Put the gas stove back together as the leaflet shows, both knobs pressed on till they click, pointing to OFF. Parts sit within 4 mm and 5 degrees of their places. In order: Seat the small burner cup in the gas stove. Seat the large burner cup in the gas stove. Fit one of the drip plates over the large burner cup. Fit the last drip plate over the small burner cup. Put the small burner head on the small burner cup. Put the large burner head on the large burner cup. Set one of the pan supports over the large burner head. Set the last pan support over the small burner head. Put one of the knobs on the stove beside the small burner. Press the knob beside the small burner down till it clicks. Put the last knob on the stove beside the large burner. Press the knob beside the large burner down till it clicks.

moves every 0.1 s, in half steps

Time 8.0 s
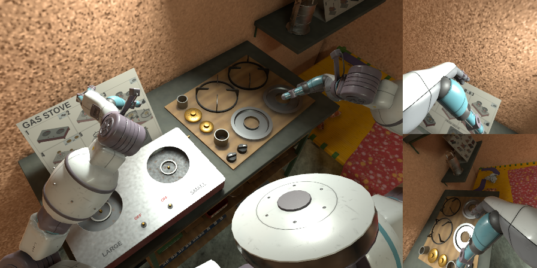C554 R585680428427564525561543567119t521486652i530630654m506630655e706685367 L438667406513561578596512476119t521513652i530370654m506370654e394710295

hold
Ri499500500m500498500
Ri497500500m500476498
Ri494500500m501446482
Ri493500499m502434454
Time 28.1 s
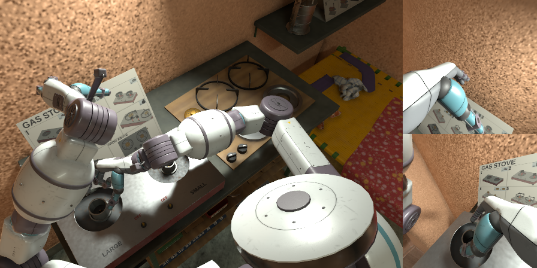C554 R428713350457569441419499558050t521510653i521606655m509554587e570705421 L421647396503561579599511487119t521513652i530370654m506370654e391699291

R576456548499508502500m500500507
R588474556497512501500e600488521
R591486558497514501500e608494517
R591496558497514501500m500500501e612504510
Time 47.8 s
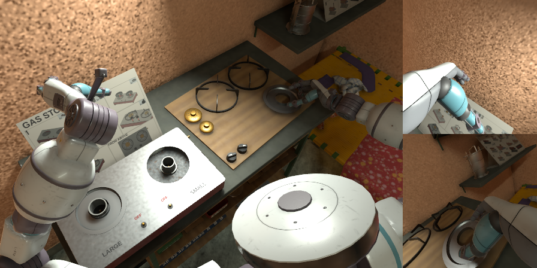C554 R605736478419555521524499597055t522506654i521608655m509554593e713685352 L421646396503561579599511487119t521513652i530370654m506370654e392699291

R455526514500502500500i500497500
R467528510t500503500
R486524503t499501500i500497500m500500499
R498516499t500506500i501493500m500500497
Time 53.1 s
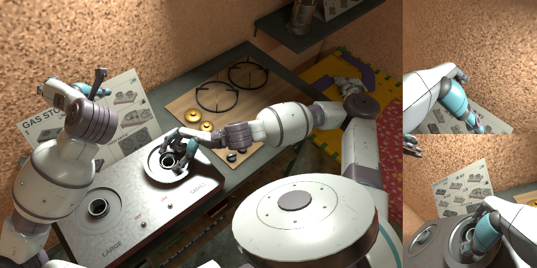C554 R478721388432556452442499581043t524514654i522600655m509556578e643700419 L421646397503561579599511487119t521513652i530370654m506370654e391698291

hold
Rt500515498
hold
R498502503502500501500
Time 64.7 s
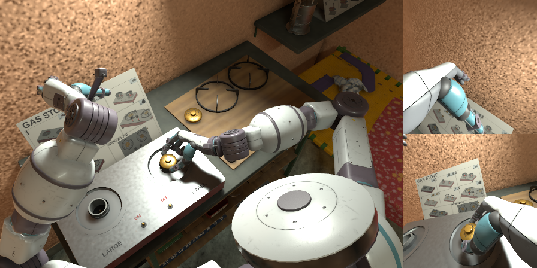C554 R478724388433567468457500590035t522520653i521595655m508556578e634700421 L421646397503561579599511487119t521513652i530370654m506370654e391698291

R500498500
R500496500t500499500i500501500
R500490500t500499500
R500474500t500495500i500505500m500500501
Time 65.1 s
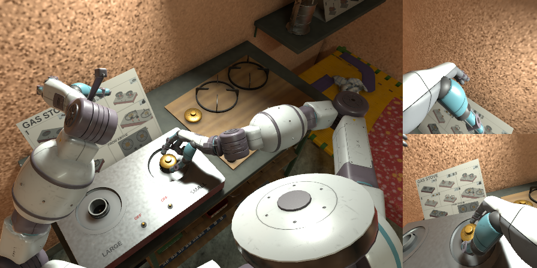C554 R478723388433567468457500590037t522518653i521597654m508555579e634700421 L421647397503561579599511487119t521513652i530370654m506370654e391698291

R502460504t500492500i500508500m500499507
R511460528t500490500i500511500m500498509
R521470556500498500500t500489500i500511500m500499509
R532490580499494502500t500489500i500511500m500501506e566480478
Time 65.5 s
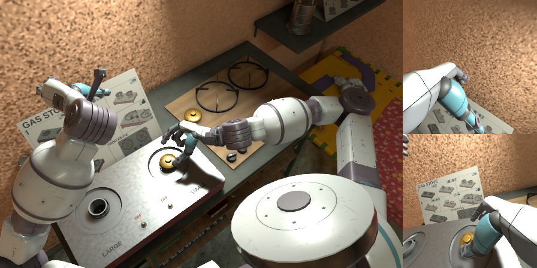C554 R480715394433567468457500590053t522508653i521609654m508553588e638695420 L421647396503561579599511487119t521513652i530370654m506370654e391698291

R537508595499492502500m500501504
R540520601499492502500m500501503
R538524600499492502500
R539528598500492500500
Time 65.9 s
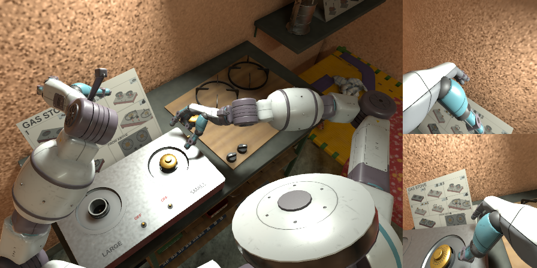C554 R489718415434566463451500587064t522500653i521615654m508554593e652694415 L421646397503561579599511487119t521513652i530370654m506370654e391698291

R538532597500494500500e537494483
R538532597501494503500
R538532597501492503500
R538534597500492500500
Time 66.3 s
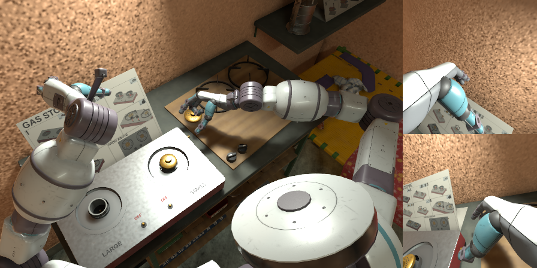C554 R497725436436565459446499584065t522500653i521616654m508555593e659694412 L421646397503561579599511487119t521513652i530370654m506370654e391699291

R536536596500494500500
R535534591500494500500
R532532584
R526524564502498501500
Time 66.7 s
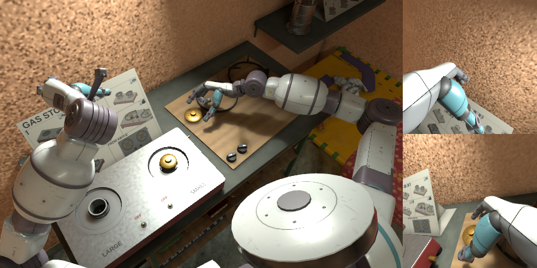C554 R504731454438565456442500582065t522500653i521616654m508555593e659699412 L421647397503561579599511487119t521513652i530370654m506370654e391699291

R516516541
R509508520e500498500
R501500506e499490502
Re500496500
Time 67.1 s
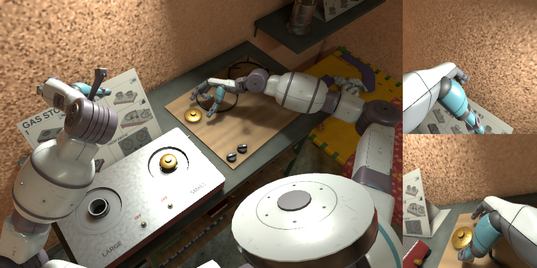C554 R507734462438565456441499581065t522500653i521616654m508555593e658700412 L421646397503561579599511487119t521513652i530370654m506370654e391698291

hold
hold
R489506491t500502500i500498500
R477512483t500506500i500495500
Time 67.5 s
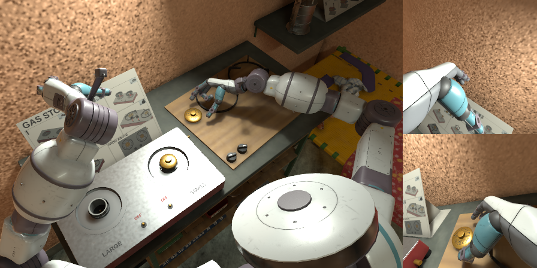C554 R506735461438565456442499581064t522500653i521615654m508555593e658700412 L421646397503561579599511487119t521513652i530370654m506370654e391698291

R466520476i500494500
R463528472498500499500
R475530479
R489526491
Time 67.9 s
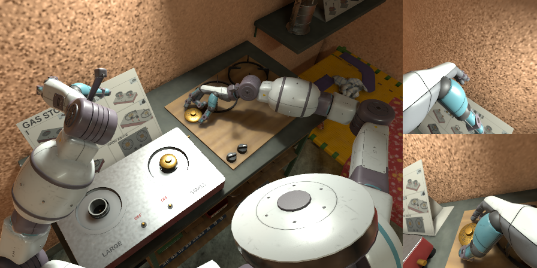C554 R499740456438565456442500581056t522506653i521609654m508555593e654702414 L421647397503561579599511487119t521513652i530370654m506370654e391698291

R498516499
hold
R500502500
hold
Rt499502500i500498500
Rt499505500i500494500
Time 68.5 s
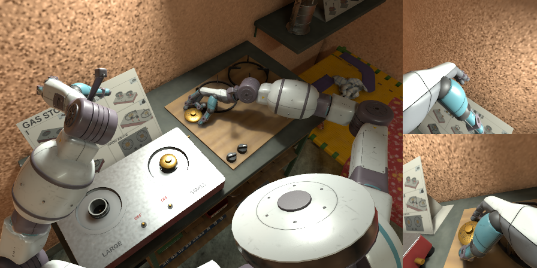C554 R499742456438565456442500581056t522506653i521609654m508555593e654703414 L421646397503561579599511487119t521513652i530370654m506370654e391698291

R500502500501500498500
Rt499505500i500494500
Rt499505500i500495500
Rt499505500i500499500
Rt499501500i500499500
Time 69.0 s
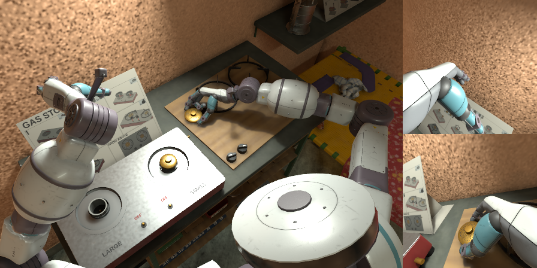C554 R499742456439566456442500581048t522511653i522604654m508555593e654703414 L421646397503561579599511487119t521513652i530370654m506370654e391698291

Rt499505500i500494500m500500499
Rt500510500i501489500m500499496
R500500500t500513499i501486499
R498484499m500500496
R496462495t500514499i501486499m500500496e501476503
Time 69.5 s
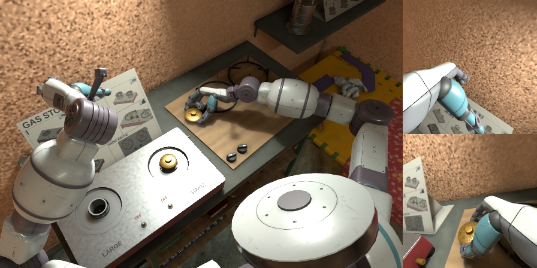C554 R499740456439565456442500581046t521512653i522602654m508554588e654702414 L421647397503561579599511487119t521513652i530370654m506370654e391698291

R487434483m500500496
R478418464m500500496
R463424443
R450438430m500500496
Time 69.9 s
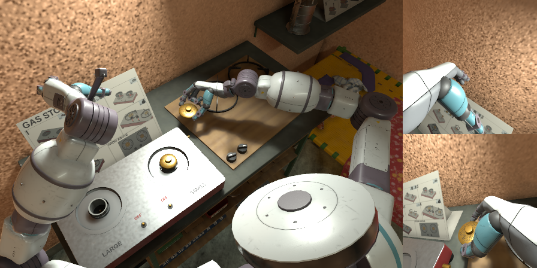C554 R493725446439566456442500581046t521512653i522602654m508554583e653695415 L421646397503561579599511487119t521513652i530370654m506370654e391698291

R443454421e471466515
R443464419m500500497e467470515
R442470413m500501498e461480516
R440474412e453488518
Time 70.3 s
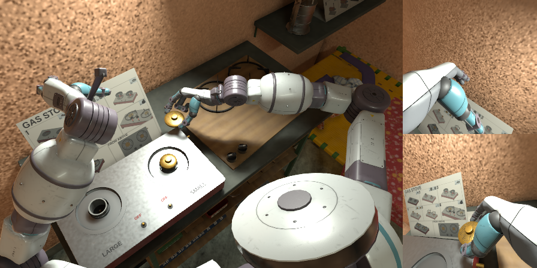C554 R480717428439566456442500581046t521512653i522602654m508555580e645688418 L421647397503561579599511487119t521513652i530370654m506370654e391698291

R440484412e448496519
R439484414e440496519
R440488412e436502519
R440488412e430504517
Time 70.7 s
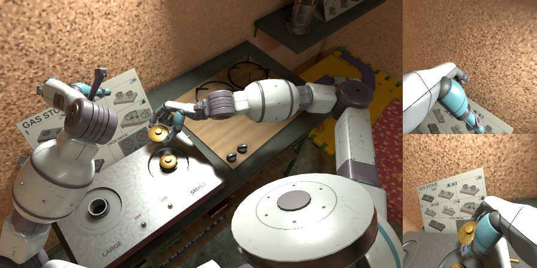C554 R467714409439566456442500581046t521512653i522602654m508555580e632688422 L421647397503561579599511487119t521513652i530370654m506370654e391698291

R438490411e421506516
R438492411t503514499m500501499e419506515
R438494411e416508513
R440494412e408506507
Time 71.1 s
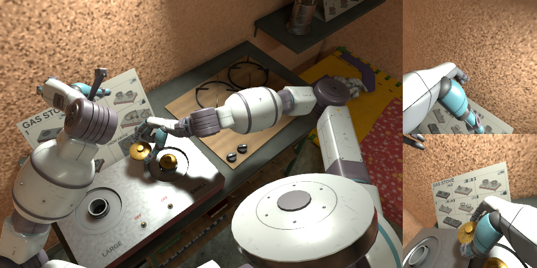C554 R453713389439565456442500581047t522512653i522602654m508556579e614689426 L421647397503561579599511487119t521513652i530370654m506370654e391698291

R440496412e407506505
R440496412e405506501
R438498411e398506497
R438498411e398506492
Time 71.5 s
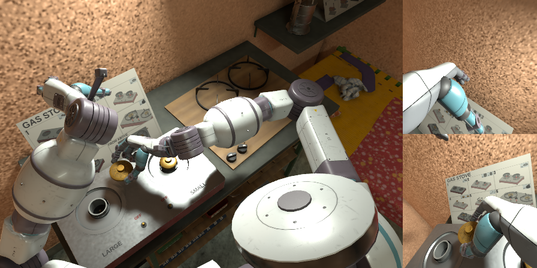C554 R441712372439565456442500581047t523512653i522602654m508556579e593690426 L421646397503561579599511487119t521513652i530370654m506370654e391698291

R440500412e395506486
R439504414e396506481
R442514416e401512477
R448518425e412516475
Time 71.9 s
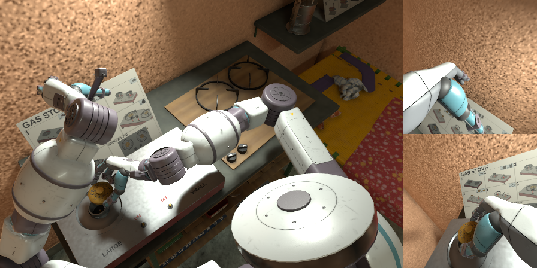C554 R426714351439565456442500581047t523512653i522602654m508556579e570692422 L421646397503561579599511487119t521513652i530370654m506370654e391698291

R469528452e445522482
R487532480e479524492
R499522497e497518498
Rt500514499i501486499e502506501
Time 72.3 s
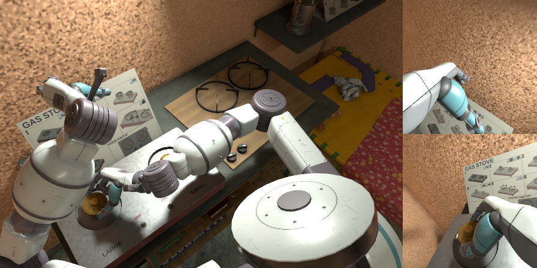C554 R423720347438565456442500581047t523512653i522602654m508556579e563696419 L421647397503561579599511487119t521513652i530370654m506370654e391698291

hold
hold
hold
R502502501502500497500
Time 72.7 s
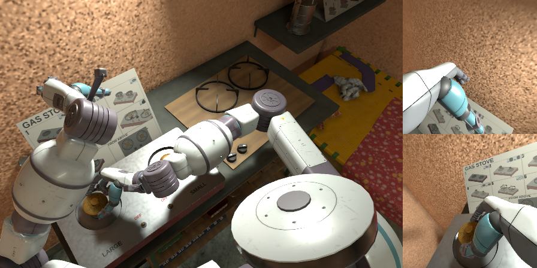C554 R423720347438565456442500581047t522512653i521602654m508556579e563696419 L421646397503561579599511487119t521513652i530370654m506370654e391699291

R503506502505500492500
R503508499
R501510498
R500512500
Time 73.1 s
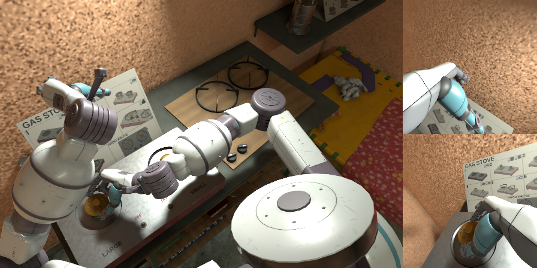C554 R424722347441569458442500581047t522512653i521602654m508556579e562695419 L421647397503561579599511487119t521513652i530370654m506370654e391699291

R500510500
R500508500
R500506500
R502504501
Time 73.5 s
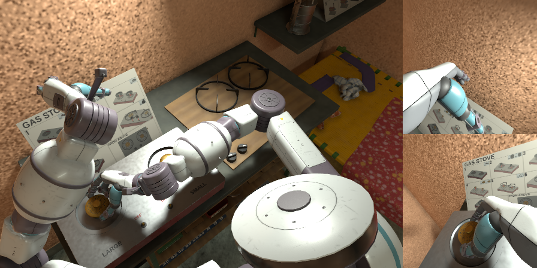C554 R424724347441569457442500581047t522512653i521602654m508556579e562696419 L421647397503561579599511487119t521513652i530370654m506370654e391699291

R502504501
R500506500
R500498500
R500498500
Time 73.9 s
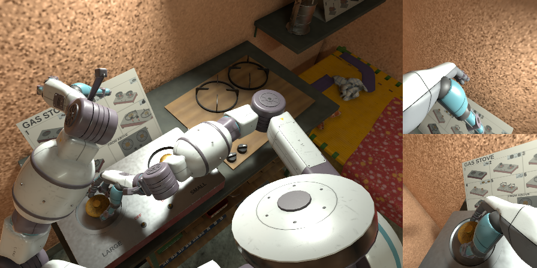C554 R424724347441569458442500581047t522512653i521602654m508556579e562697419 L421647397503561579599511487119t521513652i530370654m506370654e391699291

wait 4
Rt500510500i501490500
R500498500t500503500i500497500
Rt500499500i500501500
hold
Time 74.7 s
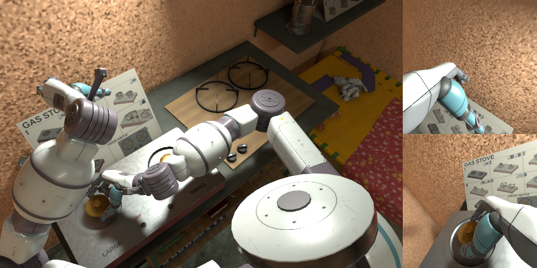C554 R424724347441569458442500581049t521511653i521603654m508556579e562696419 L421647397503561579599511487119t521513652i530370654m506370654e391699291

R500494500t500499500i500501500
R500488500
R500474500t500497500i500503500
R498462499t500494500i500507500m500499505
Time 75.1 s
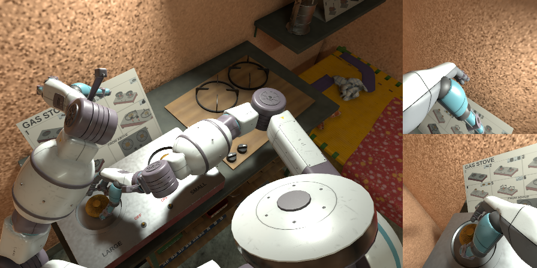C554 R424719347441569458442500581052t521509653i521606655m508556579e562695419 L421647397503561579599511487119t521513652i530370654m506370654e391699291

R498456499t500492500i500509500m500500507
R500456500t500492500i500509500m500500507
R499464502m500500507
R499478502m500499506
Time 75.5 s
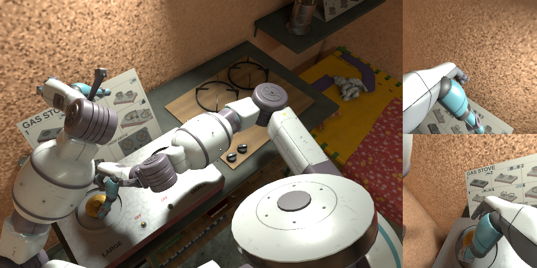C554 R424711347441569457442500581065t521500653i521616655m508555588e561689419 L421646397503561579599511487119t521513652i530370654m506370654e391699291

R500488500m500499505
Rm500499503
Rm500500502
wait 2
Rt500499500i501502500m500500505
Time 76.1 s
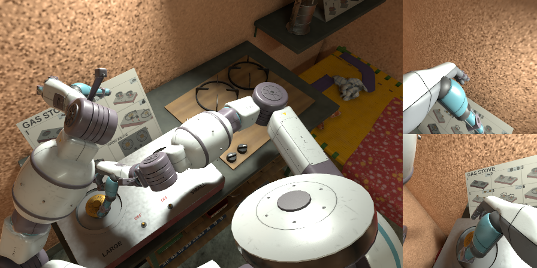C554 R424710347441569457442500581066t521499653i521616655m508554593e561688419 L421646397503561579599511487119t521513652i530370654m506370654e391699291

Rt500495500i504507500m499502524
Rt500490500i507510500m498527550
Rt500489499i507509500m497566553
Ri505506499m499563534
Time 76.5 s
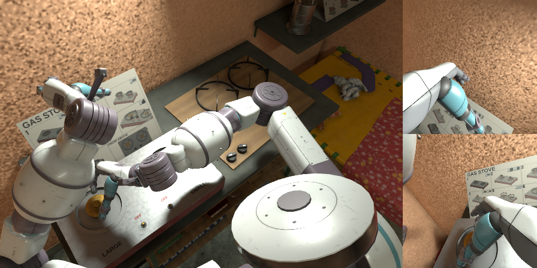C554 R424710347441569457442500581104t521488652i528627654m506598652e561688419 L421646397503561579599511487119t521513652i530370654m506370654e391699291

Rt500497499m500542509
Rm500521500
hold
hold
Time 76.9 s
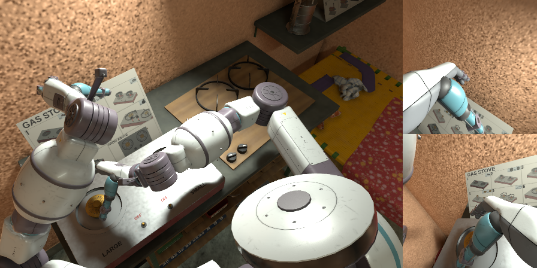C554 R424710347441569457442500581119t521486652i530628654m506630654e561688419 L421646397503561579599511487119t521513652i530370654m506370654e391699291

R505486508t500506501i500499500m500498500
R513472517t500510501i500496500m500493500
R535476539499502497500t500512501i500493500m500490500
R556488562500502496500t500511500i500493499m500489500e576482522
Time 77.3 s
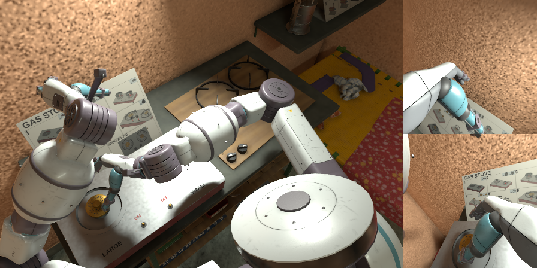C554 R427706351441569458442501582106t522496653i530621656m506623654e566685421 L421647396503561579599511487119t521513652i530370654m506370654e391699291

R568496576503504495500t500510500m500489500e594480524
R570500580504508493500t500510500i500495499m500489500
R568504579506510490500t500511500i500493500m500489500
R567508578509512487500t500511500i500491500m500489500
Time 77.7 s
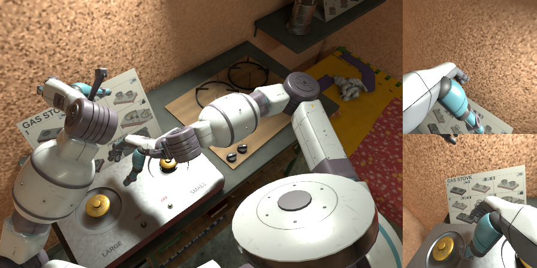C554 R444706371443574465448501585078t522511653i530611655m506607654e586682425 L421646397503561579599511487119t521513652i530370654m506370654e391699291

R568508576510514485500t500511500i500489500m500489500
R569508577508514484500t500510500i500489500m500490500e570468502
R568508579508514484500t500509500i500489500m500490500
R568508579509514482500t500508500i500489500m500489500
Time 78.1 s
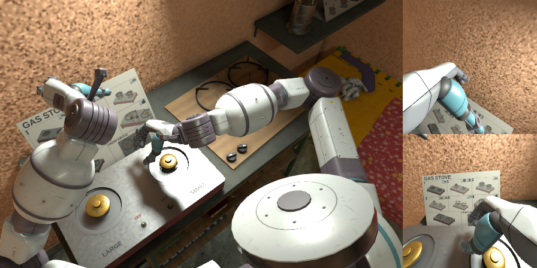C554 R458708386447581474456501590055t521522653i529599655m506596654e602677426 L421647397503561579599511487119t521513652i530370654m506370654e391699291

R567510578508514484500t500508500i500489500m500489500
R567510578508514484500t500508500i500489500m500489500e561478494
R567510578506514483500t500509500i500489500m500495500
R567508578506514483500t500503500i500494500m500495500
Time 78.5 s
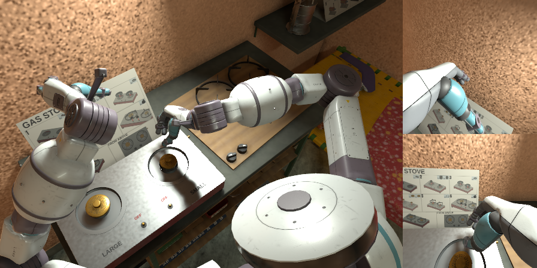C554 R475711406457589484467501595030t521533653i529583655m506583655e616673425 L421646397503561579599511487119t521513652i530370654m506370654e391699291

R567512578506514483500t500503500i500495500
R567510578506514483500t500499500i500498500m500499500
R565510580506514483500t500505499i500495499m500499499e547484490
R565510580505514482500t500502500i500499500m500499500
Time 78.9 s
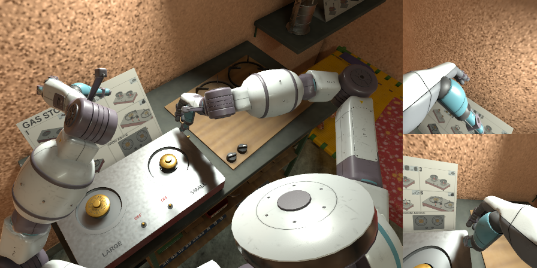C554 R490714424467594492478500597024t522535653i529578654m506580654e627671422 L421646397503561579599511487119t521513652i530370654m506370654e391699291

R567510578505516482500t500502500i500498500m500499500
R567510578504516483500t500506499i500497499m500497500
R565512580504514483500t500501500i500501500m499500500
R567512581504514483500t500499500m500501500e528492489
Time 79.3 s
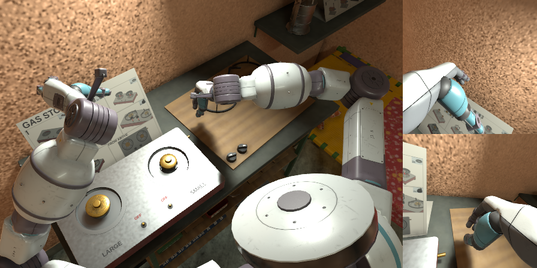C554 R503716439477597497487500599018t522539652i529577654m506578654e635671420 L421646397503561579599511487119t521513652i530370654m506370654e391699291

R565512580502514482500
R565510580502514482500
R565512580502514482500
R567512581504514483500
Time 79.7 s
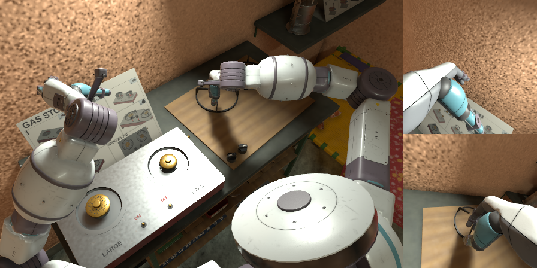C554 R520719459491600499499501600023t521536653i529579655m506580654e641670418 L421647397503561579599511487119t521513652i530370654m506370654e391698291

R565512580502512485500e516498494
R565510580501510487500e519498493
R565510577501508491500e524504492
R561512572e528504489
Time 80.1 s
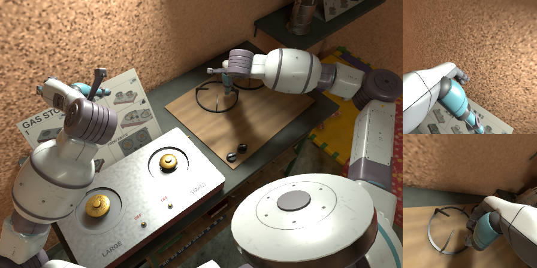C554 R535721476499600500506500600023t521536653i529579655m506580654e645671417 L421646397503561579599511487119t521513652i530370654m506370654e391698291

R548508554501502498500e524508492
R533504538e515510495
R514504519e506506499
Re504498498
